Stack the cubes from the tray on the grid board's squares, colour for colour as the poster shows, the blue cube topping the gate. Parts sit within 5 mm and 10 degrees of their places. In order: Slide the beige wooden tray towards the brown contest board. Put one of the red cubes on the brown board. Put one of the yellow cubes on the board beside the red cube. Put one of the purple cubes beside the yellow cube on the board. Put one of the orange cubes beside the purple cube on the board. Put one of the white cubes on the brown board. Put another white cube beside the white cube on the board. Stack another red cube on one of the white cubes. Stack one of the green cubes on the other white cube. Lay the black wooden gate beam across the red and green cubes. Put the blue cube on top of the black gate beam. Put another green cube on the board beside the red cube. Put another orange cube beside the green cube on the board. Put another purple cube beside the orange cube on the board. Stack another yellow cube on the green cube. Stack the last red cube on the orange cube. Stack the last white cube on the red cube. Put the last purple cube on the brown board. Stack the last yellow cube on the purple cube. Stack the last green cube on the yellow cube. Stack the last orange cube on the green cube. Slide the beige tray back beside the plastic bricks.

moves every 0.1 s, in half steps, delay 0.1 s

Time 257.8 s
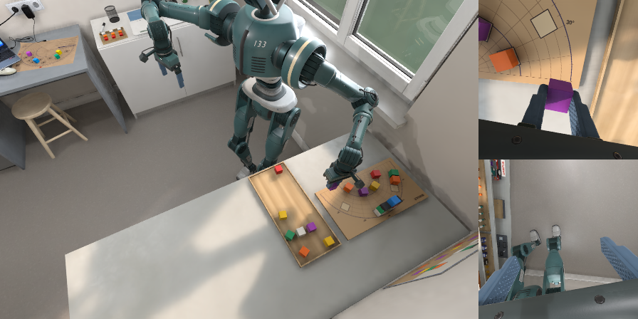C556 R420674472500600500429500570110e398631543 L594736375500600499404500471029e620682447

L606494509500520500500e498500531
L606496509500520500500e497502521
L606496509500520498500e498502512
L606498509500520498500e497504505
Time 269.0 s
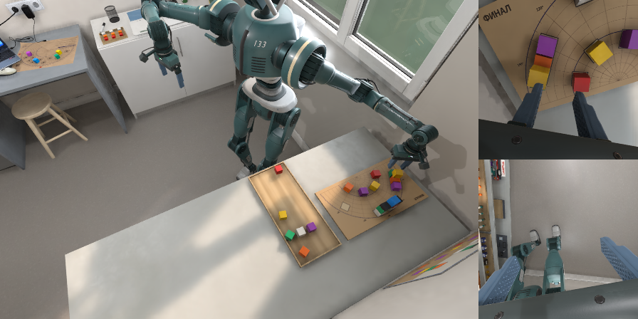C556 R420674472499600500429500570110e398631543 L656732394500600499401501514042e619682458

L390500510500488502500
L390504510500490502500
L388506510500490502500
L390508510500488502500
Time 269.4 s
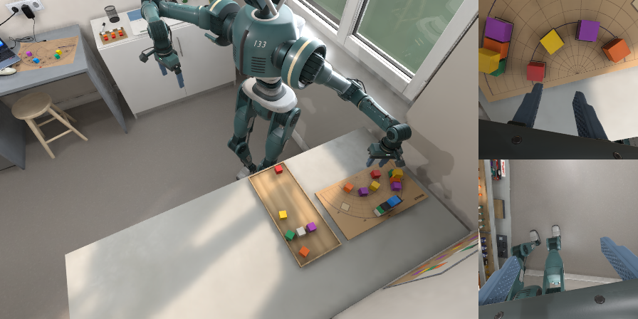C556 R420674472499600500429500570110e398631543 L634732396501600500400501505042e612688467

L390508510500488502500e454536519
L390510510500490502500e456532517
L390510510500490502500e475514520
L390512510500490502500e480510515
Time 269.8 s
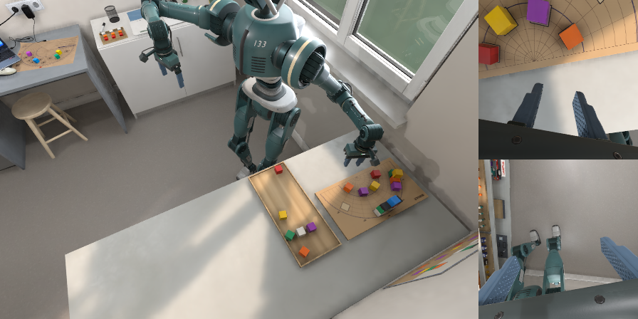C556 R420674472499600500429500570110e398631543 L608734399501600500400501496042e602696472

L392512510500490500500e475516510
L390512510500488500500e484512502
L392510510500488502500e490510498
L392512510500490502500e496508488
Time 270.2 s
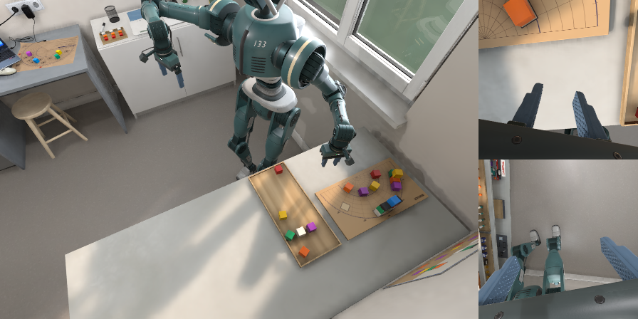C556 R420674472499600500429500570110e398631543 L588736401502600500401502488042e599698474

L392514510500490502500e485518484
L393516512500490502500
L392516510500490502500
L392516510500490500500
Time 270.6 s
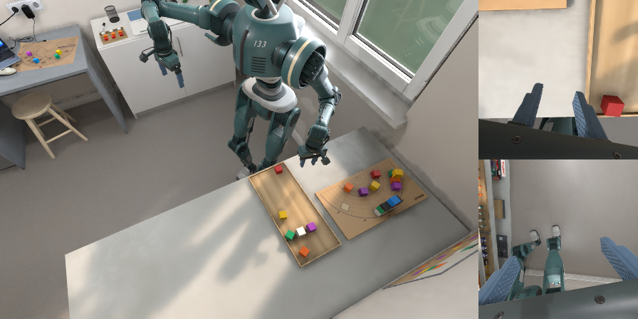C556 R420674472499600500429500570110e398631543 L565740403501600500402501481042e595702471

L396518509500490500500
L404522508500490502500
L418524508500492502500
L442524507500494502500
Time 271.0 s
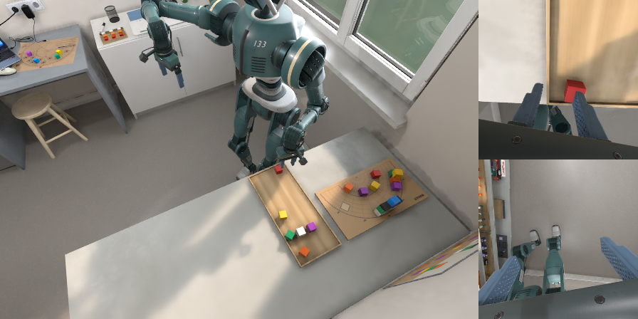C556 R420674472499600500429500570110e398631543 L542745405502600500404502473042e580711466

L466520503
L486512500
hold
hold
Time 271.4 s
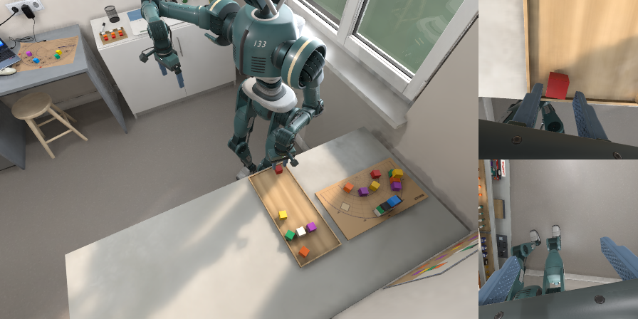C556 R420674472499600500429500570110e398631543 L537748405501600500404501471042e577712466

hold
L500510500500494500500
L500520502500490500500
L502528502
L502532500500498500500
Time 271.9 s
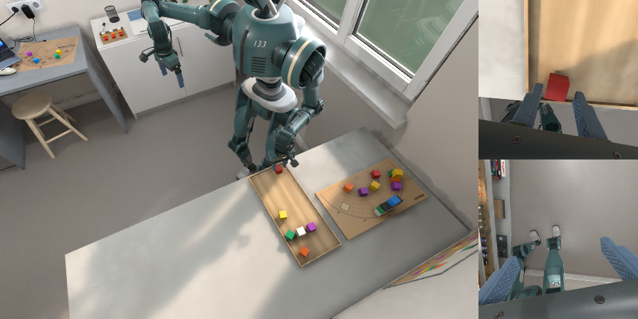C556 R420674472500600500429500570110e398631543 L537750406501600500406501467042e576711468

L500528500
L498518500
hold
L500502500
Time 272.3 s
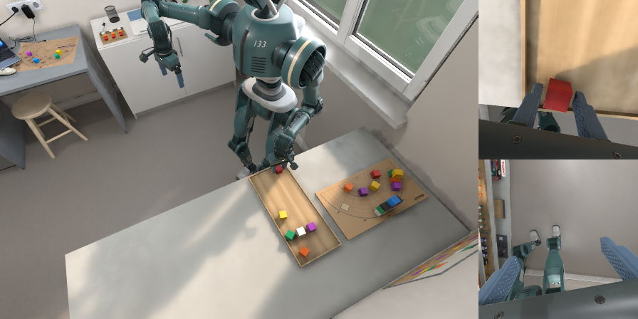C556 R420674472500600500429500570110e398631543 L537755406501600500406501467042e576711468

L500500500500500500479
hold
hold
hold
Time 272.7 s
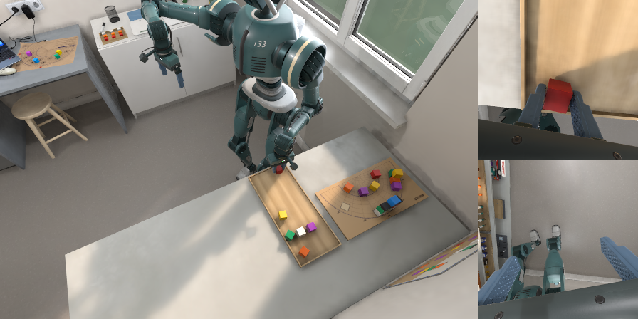C556 R420674472499600500429500570110e398631543 L537756406501600500406501467030e576711468

hold
hold
L504484499
L512466498
L539454492500504500500
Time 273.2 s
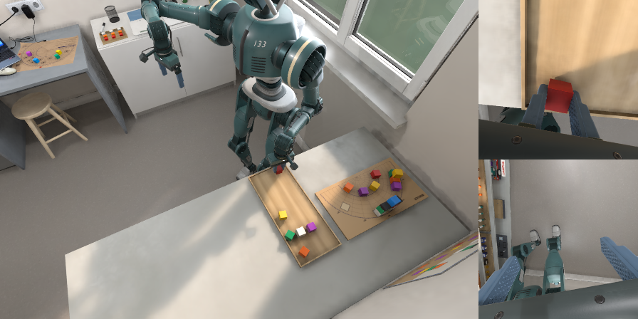C556 R420674472500600500429500570110e398631543 L538754406501600500406501467029e576711468

L569448488500508500500
L591452487500510500500
L601460485500512498500
L605470483500512498500e580458496
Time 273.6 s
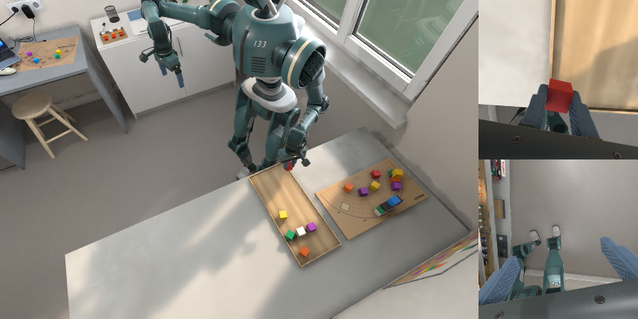C556 R420674472500600500429500570110e398631543 L550744403501600500404500471029e584709468

L607474482500512500500e589448497
L607476482500512500500e573448503
L607478482500512500500
L607480482500512498500
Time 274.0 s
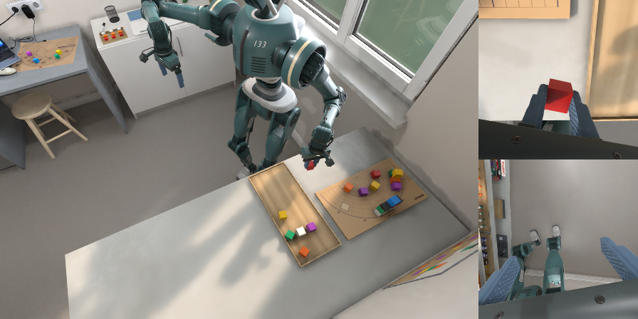C556 R420674472500600500429500570110e398631543 L576737399501600500402500482029e603696468

L609482484500512498500
L609484484500512498500
L611486484500512500500e522476499
L609486482500512500500e519482493
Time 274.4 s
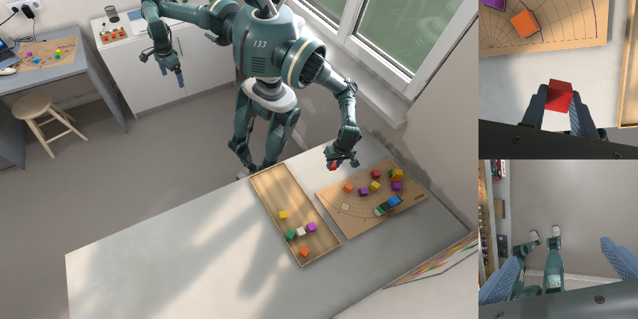C556 R420674472500600500429500570110e398631543 L599733396501600500400501491029e610689469

L609488482500512498500
L609488484500512498500
L609490484500512498500
L609492484500510498500
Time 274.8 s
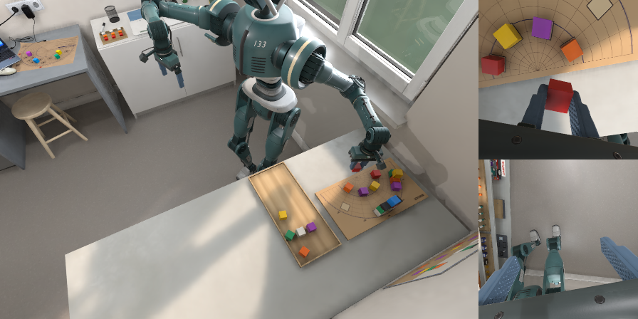C556 R420674472500600500429500570110e398631543 L619730392500600500400500499029e614685467

L609494482500512498500e521482467
L611496482500512498500e516488459
L609502482500512498500e511500450
L607510484500512498500e512496446
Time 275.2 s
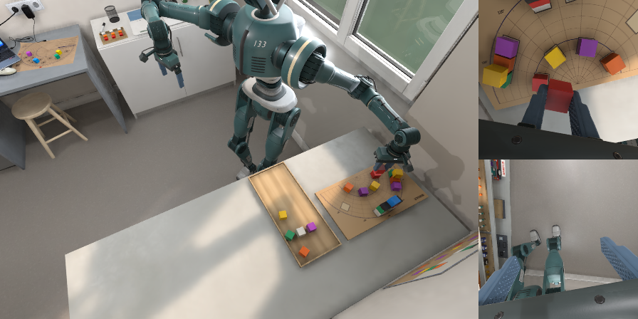C556 R420674472500600500429500570110e398631543 L645729388500600500400500509029e620680457

L601520485500510498500
L579538488500508498500
L553554492500506498500
L526560496
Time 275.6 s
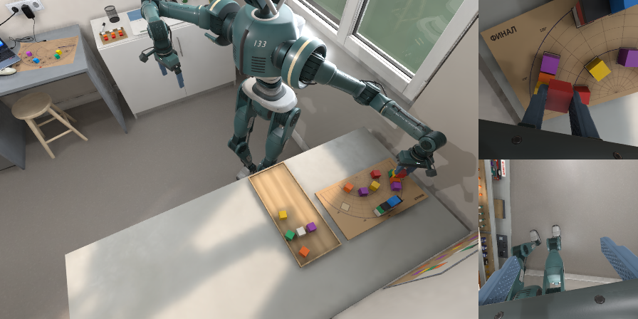C556 R420674472500600500429500570110e398631543 L664734385499600499401499516029e622678447

L508556497
L500544500
L498530500
L498516500
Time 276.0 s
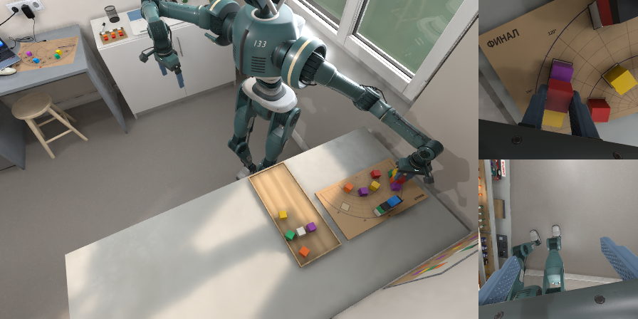C556 R420674472500600500429500570110e398631543 L666745384499600499401500517029e620681444

hold
hold
L500502500500500500513
hold
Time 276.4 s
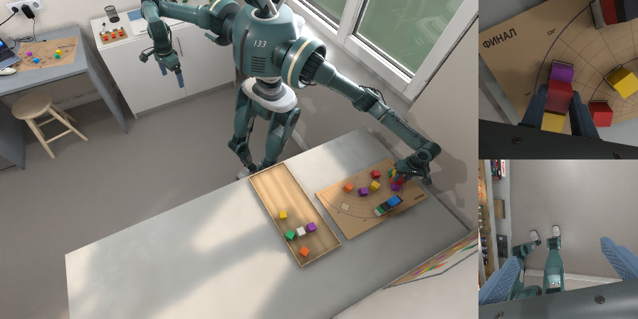C556 R420674472500600500429500570110e398631543 L666746384500600499401500517030e620681444

hold
hold
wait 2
L500482500
L498462498
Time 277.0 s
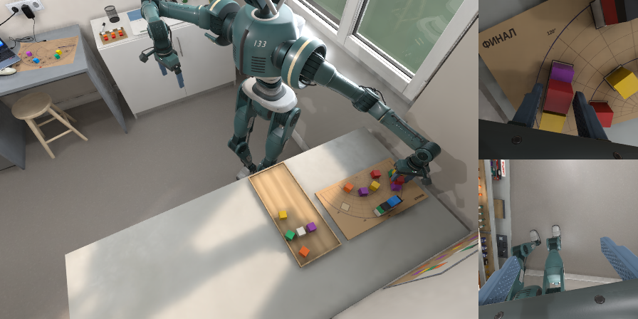C556 R420674472499600500429500570110e398631543 L666746384500600499401500517042e620681444

L483442492500504500500
L465434485500510500500
L441446472500516500500
L419466461502522502500
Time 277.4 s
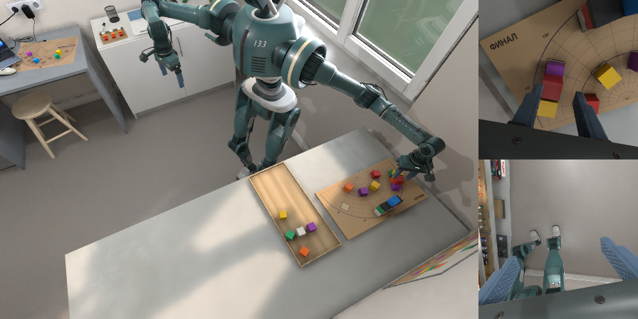C556 R420674472499600500429500570110e398631543 L661734382500600499402500522042e622679448

L406484455502526502500
L404492454500526500500
L404498456500526500500
L404500456500526502500
